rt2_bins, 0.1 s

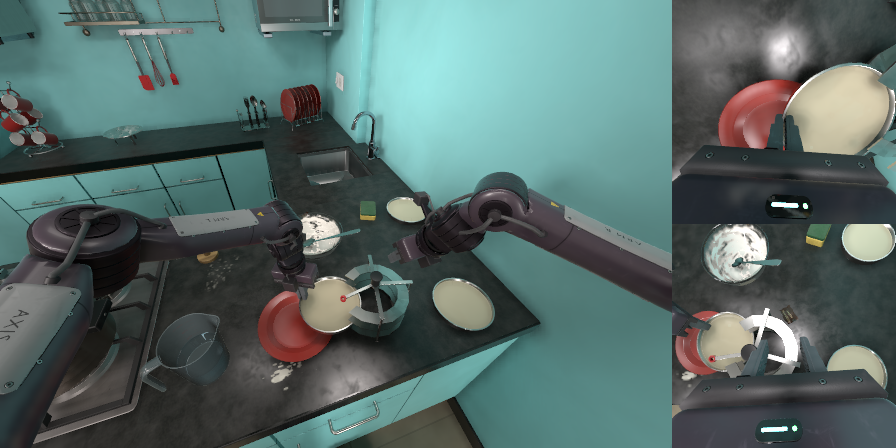R 539 -204 1085, 48 18 -86, 31 -95 -2, 45. L 548 53 927, -4 -11 -99, -33 -94 11, 3. Base. Head -5 41. Camera 141 -8 1553, 74 -6 -66, -8 -100 0

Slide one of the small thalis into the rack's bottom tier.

0 131 120 127 128 130 114 151 128 119 128 128 128 128 255 128 128 128 128 128
